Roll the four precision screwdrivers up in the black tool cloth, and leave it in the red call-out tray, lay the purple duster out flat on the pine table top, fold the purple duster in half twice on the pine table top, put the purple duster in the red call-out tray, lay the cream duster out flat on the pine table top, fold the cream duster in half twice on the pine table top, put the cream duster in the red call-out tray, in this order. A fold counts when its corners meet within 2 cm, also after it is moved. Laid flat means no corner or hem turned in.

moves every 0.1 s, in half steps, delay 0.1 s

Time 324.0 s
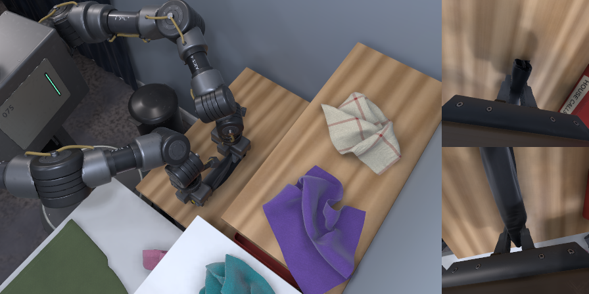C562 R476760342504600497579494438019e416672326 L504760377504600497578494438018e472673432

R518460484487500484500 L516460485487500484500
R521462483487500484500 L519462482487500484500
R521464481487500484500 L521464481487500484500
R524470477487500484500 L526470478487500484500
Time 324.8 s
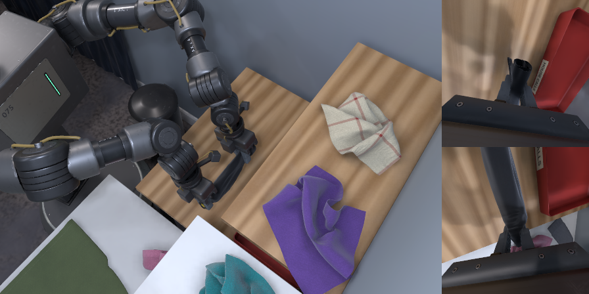C562 R486746333527594479574466442019e413664326 L514746368527594479574466442018e472668438

R536478470488500483500e500502498 L535480470487500484500
R537478468487500484500e503514495 L537480468487500484500
R534482471489500485500e505512497 L534480471487500484500
R521490481 L521488483
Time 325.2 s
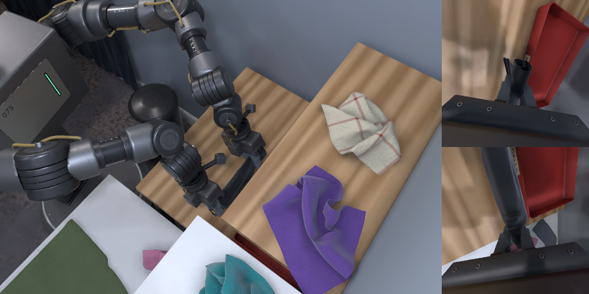C562 R494742327537588471570453446019e413665326 L522742362537589471570454445018e472669437

R508494492497500495500 L508494494
hold
hold
hold
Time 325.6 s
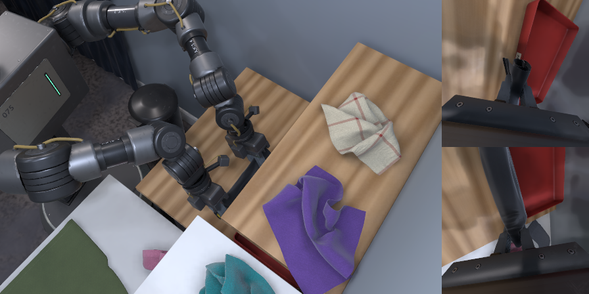C562 R496741325540586469568450447019e413665326 L524741360539587469568450446018e472669437

hold
hold
hold
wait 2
R518500484495500495500 L520498485496500493500
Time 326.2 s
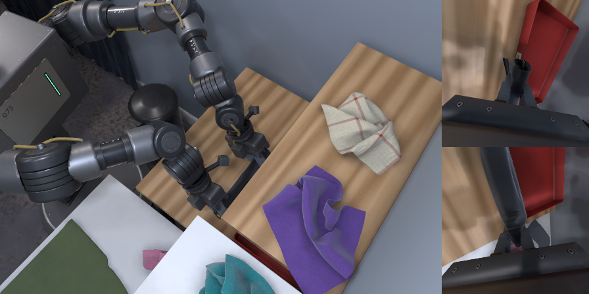C562 R496741325540587469568450447019e413665326 L524741360539587469568450446018e472669437

R539498469491500487500 L539496467489500487500
R551498461487500484500 L550498459487500484500e500518477
R552496459487500484500e513536505 L552496459487500484500e498518477
R549496461487500484500e513544499 L549496461486500482500e500522477
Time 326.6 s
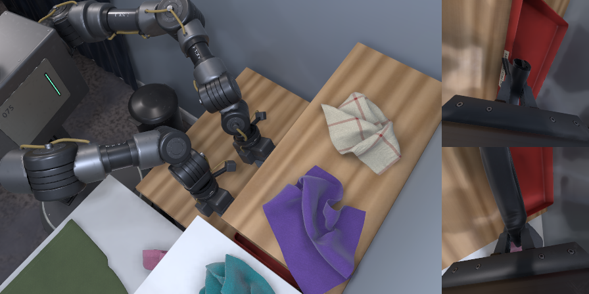C562 R505741318547580463563440451019e415670328 L533741353547580463563440450018e472672432

R545498462488500483500e515544498 L547498462486500482500
R544504466489500485500e512542503 L542502463489500485500
R541508469491500487500e511544507 L539508469491500487500
R536512472491500487500e513546507 L536512470490500489500
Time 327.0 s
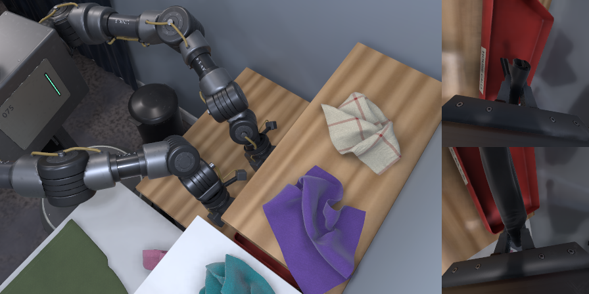C562 R514742311554572457557431455019e418679328 L542741346555572457556430455018e472678427

R534512473491500487500e513546507 L534514471490500489500
R531514475490500489500e510546511 L531514475492500490500
R529516476492500490500e508544510 L528516478492500490500
R521522483 L520520485
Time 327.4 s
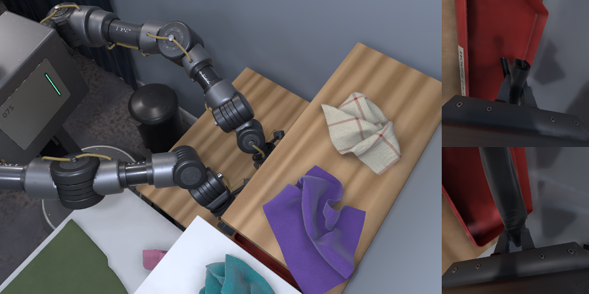C562 R520744306559566453552425459019e419687330 L548744341559566454552425459018e471683423

R515524491 L513522489
R507526496 L506524493500500500500
R502526499502500500500 L502526499
R500526498 L500530500
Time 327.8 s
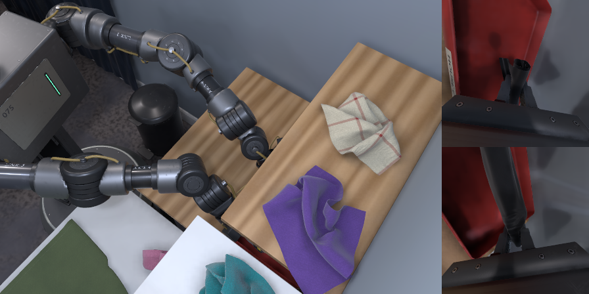C562 R522750304560565453551424460019e420694333 L550749339560564453551424460018e470689419

R500526500 L500528500501500502500
R497528503501500502500 L498526501503500505500
R493526504505500505500 L493524504505500505500
R490524508505500505500 L492522508505500505500
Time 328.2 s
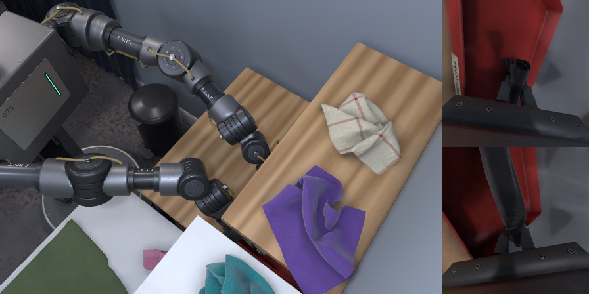C562 R522755304559566454552425459019e420699336 L550755339559566454552425459018e470694418

R490520508505500505500e500522525 L490522508505500505500
R490518506505500505500e501518519 L490518508503500505500
R490516508503500505500e499508504 L490516508503500505500
R492512506501500502500e501498488 L492512508503500505500
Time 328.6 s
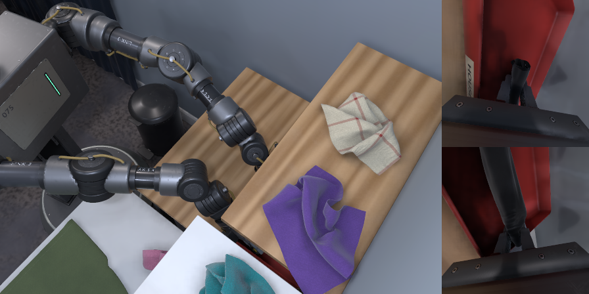C562 R520760306556570456555429456019e421703339 L548759341556570456555428457018e470695417

R492510506503500503500e500492485 L492510506503500503500
R493506504e501496490 L493506502
hold
L500500502
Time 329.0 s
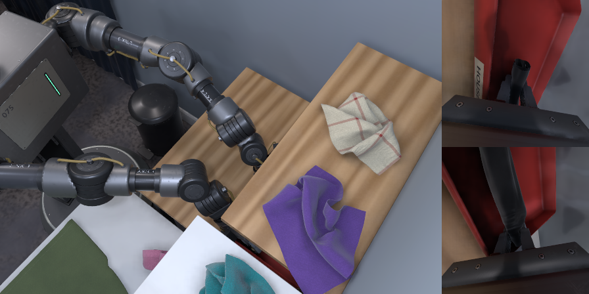C562 R519762307555572457556431455019e420702337 L547761341555571457556430456018e470695418

hold
hold
R500498500
hold
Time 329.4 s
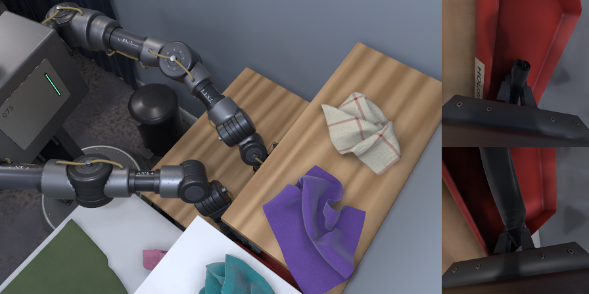C562 R519762307555572457556431455019e420702336 L547761342555571457556430456018e470695418

R500498500500500500510 L500498500500500500510
R502496499498500500505 L500496498500500500505
R503494497498500500511 L503494497500500500511
R505494497499500498500 L503494497498500500500
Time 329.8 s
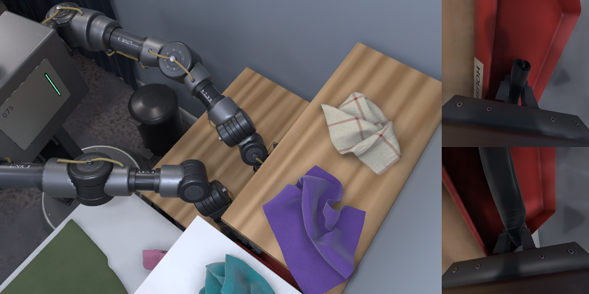C562 R519761307555572457556430456024e420703338 L548761341555571457556430456028e470695417

R505494497499500498512 L503494497499500498508
R505494497e500506516 L503494497
R505494497499500498505e500508516 L503494497499500498505
R503492497e500502506 L502494499
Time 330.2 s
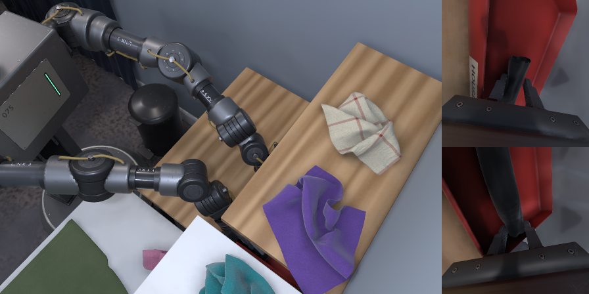C562 R520760306556570456555429457041e421704341 L548760341556570456555429456041e470695417

R502492499e499490487 L502492499
R498490501e500474461 L498488501
R490484506 L490484506
R487480509 L487482511
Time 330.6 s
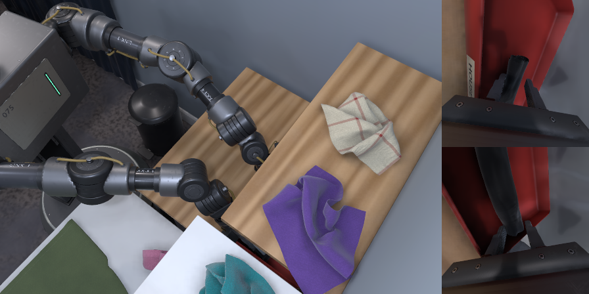C562 R520758306556570456555428457041e420699334 L548758341556570456555429457041e470693419

R484478513 L484478513
R484480515 L484480513
R484478513 L484478513
R480474515500500500500 L480472515
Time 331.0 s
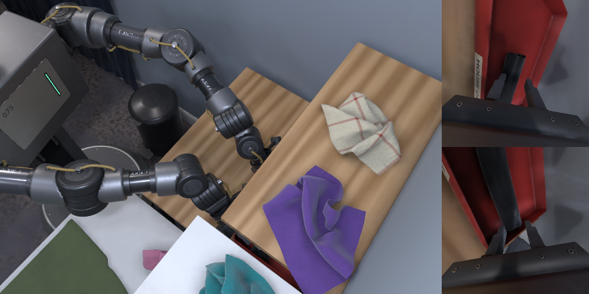C562 R517754309556570456555428457041e419693327 L545754343556570456555428457041e472688424

R474466520 L474466520
R469462523 L469460523
R469460525 L467460525e504454540
R467458525 L466460527
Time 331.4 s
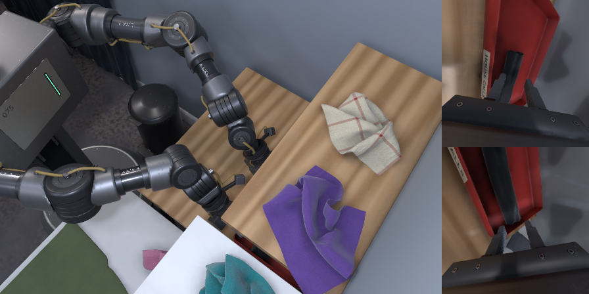C562 R511746313557569456555428457041e417685321 L539746348556570456555428457041e474680433

R462460528 L466460529
R462458528 L462458528
R464460528 L464460528500500500500
R477474517e494470500 L477474519
